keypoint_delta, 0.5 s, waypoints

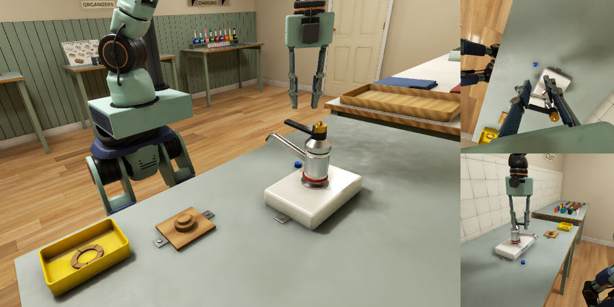R 169 178 636, 1 100 0, 99 -1 -15, 34. Base. Camera 374, -3 44 90, 100 6 0

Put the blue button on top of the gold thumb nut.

R501607516509499461489500541 B500500500
